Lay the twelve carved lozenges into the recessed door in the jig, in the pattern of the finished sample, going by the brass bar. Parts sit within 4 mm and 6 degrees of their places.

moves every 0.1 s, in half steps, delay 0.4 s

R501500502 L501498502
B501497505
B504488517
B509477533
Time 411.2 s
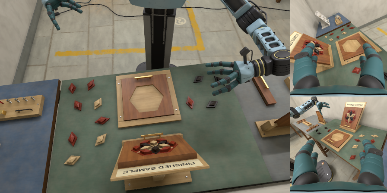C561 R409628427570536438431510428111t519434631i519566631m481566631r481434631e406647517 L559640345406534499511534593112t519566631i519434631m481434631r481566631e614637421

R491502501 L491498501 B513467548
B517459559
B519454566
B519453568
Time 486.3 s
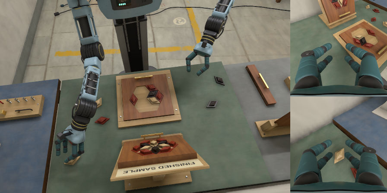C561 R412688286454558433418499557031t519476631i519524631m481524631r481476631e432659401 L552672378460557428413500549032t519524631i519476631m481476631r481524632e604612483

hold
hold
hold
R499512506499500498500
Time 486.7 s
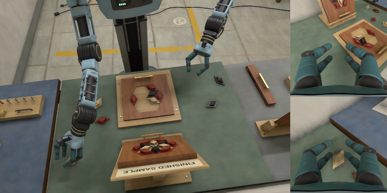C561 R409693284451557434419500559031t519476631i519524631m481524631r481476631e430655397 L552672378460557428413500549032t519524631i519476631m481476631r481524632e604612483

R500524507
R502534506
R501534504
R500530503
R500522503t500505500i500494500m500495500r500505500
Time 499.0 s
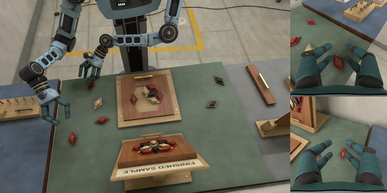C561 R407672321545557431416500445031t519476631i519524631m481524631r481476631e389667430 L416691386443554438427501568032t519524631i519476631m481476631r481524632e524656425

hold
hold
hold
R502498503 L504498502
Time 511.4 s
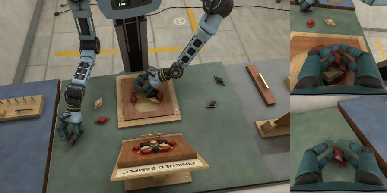C561 R406701309479557421403499525022t519481631i519519631m481520631r481480631e420675429 L484696374413549493488493599000t519510628i519494627m481482631r481517631e568611412

Rm500487495 L495506504493500483500
R500494503 L497504502493500488500
R500486503t500498501i500502501m500491497r500509497 L498502504
R501474502t500499500i500501500m500488495r500512495
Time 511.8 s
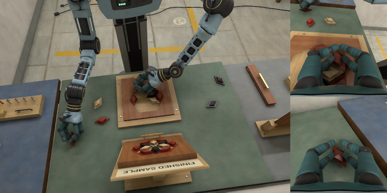C561 R406701309479557421403499525012t519485631i519513630m481518631r481482631e420675429 L484696375415552493488494599000t519510628i519494627m481482631r481517631e568610413

R501464502t500501500i500499500m500487495r500513495
R501460502i500498499
R501460502
R500470503
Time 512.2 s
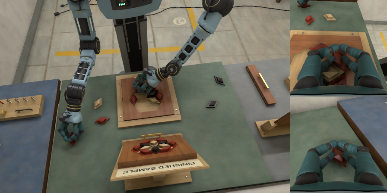C561 R406701309480557421403499525000t519490628i519505627m481518631r481482631e420675429 L483697375419558491488499599000t519510628i519494627m481482631r481517631e567608412

hold
hold
hold
R501498502
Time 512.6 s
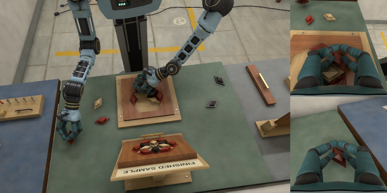C561 R406695309480557421403499525000t519490628i519505627m481518631r481482631e420675428 L483697375419558491488499599000t519510628i519494627m481482631r481517631e567608412

hold
hold
hold
hold
L500500503
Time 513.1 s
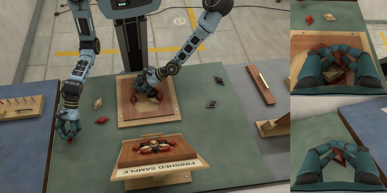C561 R406693309479557421403499525000t519490628i519505627m481518631r481482631e420675428 L483697375419558491488499599000t519510628i519494627m481482631r481517631e567608412

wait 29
R502482503
R512464506500496500500 L501498502t500502501i500497501m500512496r500489496
R535448517500490500500e495502504 Lt500507502i500491503m500505498r500496498
R561440530500480500500 Lt500511503i500485505m500498500r500504500
R591450543500472500500 Lt500510502i500486504m500496500r500505500
R615462552500464500500 Lm500495500r500506500
R627480559502460499500 L500498503m500497500r500505500
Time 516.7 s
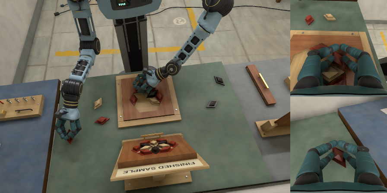C561 R406691309480557421403499524000t519490628i519505627m481518631r481482631e421675428 L483697375419558491488499599001t519511628i519494627m481481631r481517631e567608412

R634490561502458499500e505508544 L500496503i500498500m500499500r500502500
R636496562502458499500e502506540 L500482503
R636498562502458499500e501504536 L503462500t500502500i500498500m500499500r500501500
R636500564500458500500e504502532 L518440497500496500500
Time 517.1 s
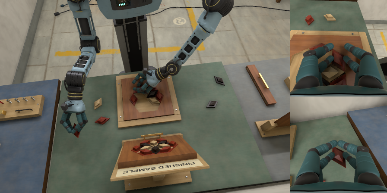C561 R418684314490557419401499512000t519490628i519505627m481518631r481482631e421676432 L483697375419558491488499599026t519522631i519479631m481478631r481521631e567608412

R636500564500456500500 L540424493500490500500t500501500
R636500564502456499500 L574430486500480500500
R638498563502456499500 L605444478500472500500
R634500561502458499500 L626464473500466500500
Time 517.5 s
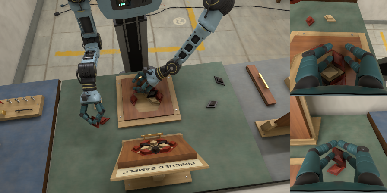C561 R440682323508558419401499490000t519490628i519505627m481518631r481482631e422677439 L483695375419558491488499599030t519523631i519477631m481477631r481523631e568606412

R630502559502460499500e508500501 L636480470498464501500
R616508554502462499500 L641492469498462501500e577508572
R605516549500466500500 L641498469498462501500e575518576
R584528540500472500500 L642500471500460500500e567524575
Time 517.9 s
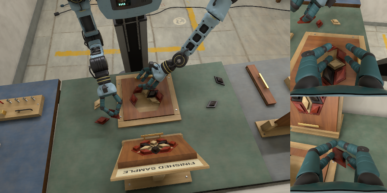C561 R461682333526558423405499468000t519490628i519505627m481518631r481482631e423677443 L493685372420558483479499598032t519524631i519476631m481476631r481524631e575597418

R565540532500478500500 L642500471500460500500e556522570
R540548521 L644500470500460500500e548518569
R518550511 L642500468500460500500e538520559
R505544506 L641500469499460498500e532520554
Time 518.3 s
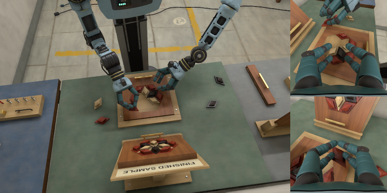C561 R481683341541559430414499449000t519490628i519505627m481518631r481482631e424677443 L515682367425558467460500592032t519524631i519476631m481476631r481524631e587596429

R500534503 L640500468497460500500
L640502468497460500500
R498510501 L636506470499462498500
L629516473499464498500
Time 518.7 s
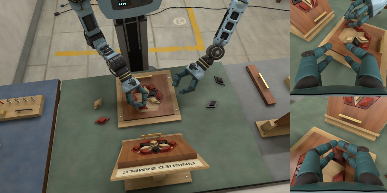C561 R489690345547559434419499442000t519490628i519505627m481518631r481482631e425677444 L538682361433557452441499581032t519524631i519476631m481476631r481524631e596599440

L614528476499468498500
L586540482499474498500
L561548488499482498500
L534546492
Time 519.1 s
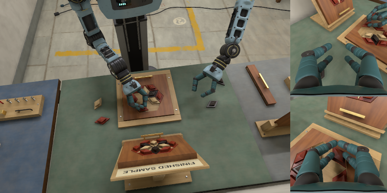C561 R490695345547559434419499441000t519490628i519505627m481518631r481482631e424677445 L560683355445557439425500567032t519524631i519476631m481476631r481524631e599602447

L515538497
L503524500
L498512501
hold
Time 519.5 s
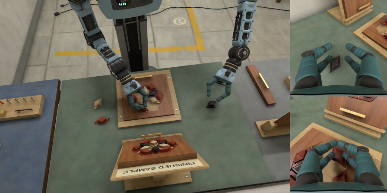C561 R490695345547559434419499441000t519490628i519505627m481518631r481482631e424677445 L576688352455557431416500555032t519524631i519476631m481476631r481524631e600607447

hold
hold
hold
hold
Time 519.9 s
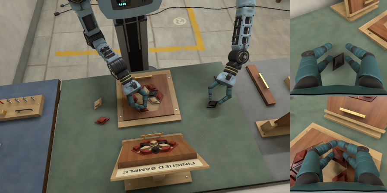C561 R490695345547559434419499441000t519490628i519505627m481518631r481482631e424677445 L579693351456557430415500553032t519524631i519476631m481476631r481524631e600611446

hold
R496498501 L496496501
hold
hold
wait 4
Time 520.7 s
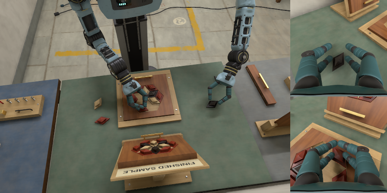C561 R489695345547559434419499441000t519490628i519505627m481518631r481482631e424677445 L578694351457557430415501553032t519524631i519476631m481476631r481524631e600611446

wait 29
R498500501 L497500500
R498504501500500497500 L497510500
R497508502500498497500 L497522500503500500500
R497510502 L497530500
R497508502 L497534500
R497508500 L498530501
R496506498 L498522501t500495500i500506500m500506500r500495500
R494504499 L498512501
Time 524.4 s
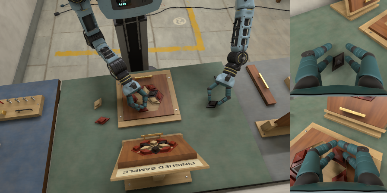C561 R489696345548558434419500441000t519490628i519505627m481518631r481482631e423677445 L578696351456557430415500553032t519524631i519476631m481476631r481524631e599612446

R494502499 L497508502t500495500i500506500r500495500
R496504501 Lt500495500i500506500m500505500r500495500
Lt500495500i500504500r500495500
Lt500499500i500503499m500504499r500497499
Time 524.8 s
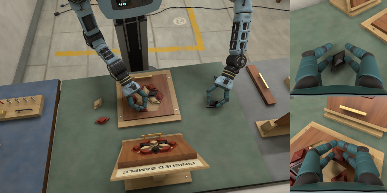C561 R489697345548558435420500441000t519490628i519505627m481518631r481482631e423677445 L578700350456557431415499553027t519522631i519478631m481479631r481522631e598615444

Lt500497498i500507497m500509496r500492497
Rt500497501i500504501m500491497r500509497 Lt500495497i500511495m500514494r500488495
R498498501t500491502i500511503m500499499r500502499 L498500501t500494498i500510496m500514495r500487496
Rt500488502i500516504m500504500r500496500 L498494501r500487495
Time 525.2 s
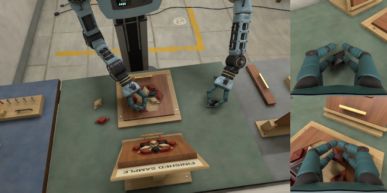C561 R489697345548558435420500441000t519490628i519505627m481518631r481482631e423677445 L578701350456557431415500553015t519516631i519485631m481481632r481518631e598616443

Ri500514503m500505500 L498488501t500501501i500499501m500510497r500491497
Rt500495501m500506500r500496500 L498476501t500501500i500501500m500513495r500488496
Rm500505500 L497464502t500500499m500514495
Rm500502500r500499500 L497460502i500502499r500487495
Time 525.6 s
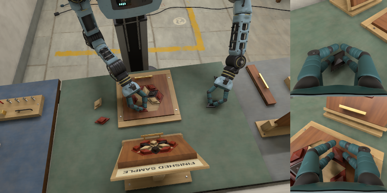C561 R489697345548558435420500441010t519485630i519511629m481518631r481481631e423677445 L578701350456557431415500553000t519511628i519494627m481482631r481518631e598616443

L497460502
Rm500499500 L498472501
L498482501
hold
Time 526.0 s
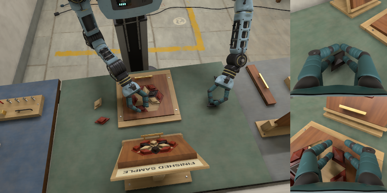C561 R489697345548558435420500441028t519478631i519522631m481524631r481477631e423677445 L578698350457558431415500553000t519511628i519495627m481482631r481518631e598614444

hold
hold
hold
hold
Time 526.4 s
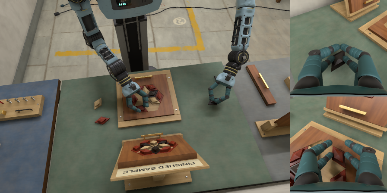C561 R489697345548558435420500441028t519477631i519522631m481523631r481477631e423677445 L578694350456558431415500553000t519511628i519496627m481482631r481518631e599610445

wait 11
R498482501 L494482502500502500500
R496464501t500499500i500502500m500501500r500499500 L487466502500504500500
R484436499500504500500 L465450506500510500500
R466420498501508502500 L440442509500516500500
R432424495504516502500t500499500 L409448514500524500500
R399444494505524504500 L384460518499530498500
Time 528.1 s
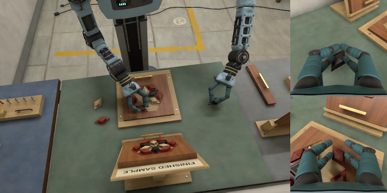C561 R489697345548559435420500441028t519477631i519522631m481523631r481477631e423677445 L578693350456557431415500553000t519511628i519496627m481482631r481518631e599610446

R373468499508532504500 L368476519500536500500
R360484505509534506500e468500528 L362486521500538500500
R355494514511536505500e464498536 L360494522500538500500
R356498523511536505500 L360496522500538500500
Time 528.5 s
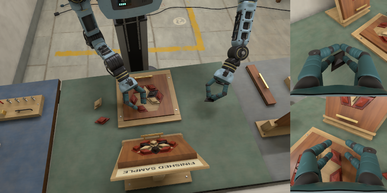C561 R485686344546559433417500443031t519476631i519524631m481524631r481476631e423677444 L570685352451557434419500559000t519511628i519496627m481482631r481518631e599604446

R356500533511534505500 L359496521500538500500
R359504538509534506500 L359498521500538500500
R372516541508530504500 L359498524500538500500
R389530538508526504500 L359498524499538498500
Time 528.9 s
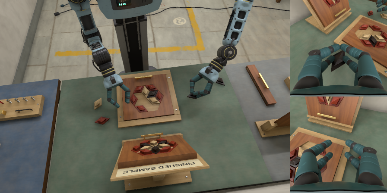C561 R464682345533563430409501458032t519476631i519524631m481524631r481476631e419677448 L549682355440558445432500574000t519511628i519496627m481482631r481518631e597601442

R418546533505520504500 L360498522499538498500
R443554524504514502500 L360498522500538500500
R469552515 L366502521500538500500
R484542509e493494518 L374504520500536500500
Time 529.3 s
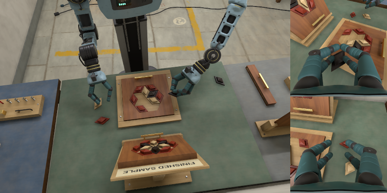C561 R442683350519567429403501475032t519476631i519524631m481524631r481476631e414676457 L527682358430558458449500586000t519511628i519496627m481482631r481518631e591600433

R494526505 L385510519500532500500
L399518517500528500500
R500504503 L419528514500522500500
L441540511499514498500
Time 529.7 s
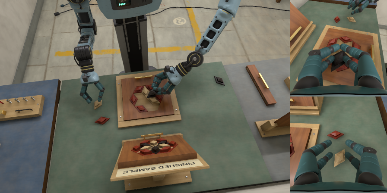C561 R431690354512569429401500483032t519476631i519524631m481524631r481476631e412674465 L505682362423558473467501595000t519511628i519496627m481482631r481518631e582600423

L466546508499508498500
L484546505
L495538504
L500530503
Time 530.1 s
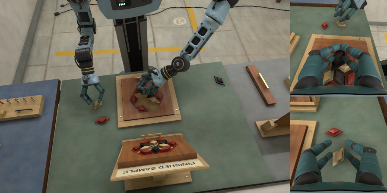C561 R431694354512569429401500484032t519476631i519524631m481524631r481476631e411673467 L488685365420558486484500599000t519511628i519496627m481482631r481518631e571602414

hold
L500510503
hold
hold
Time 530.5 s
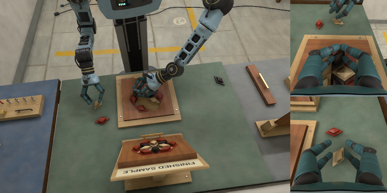C561 R431694354512569429401500484032t519476631i519524631m481524631r481476631e411673467 L484692365420559489487501599000t519511628i519496627m481482631r481518631e567608412

hold
hold
L501498502
hold
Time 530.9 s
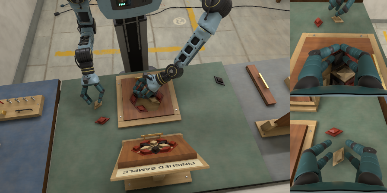C561 R431694354512569429401500484032t519476631i519524631m481524631r481476631e411673467 L484695365420559489487501599000t519511628i519496627m481482631r481518631e567610412

R501498502 L504498502
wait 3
R501500502
hold
hold
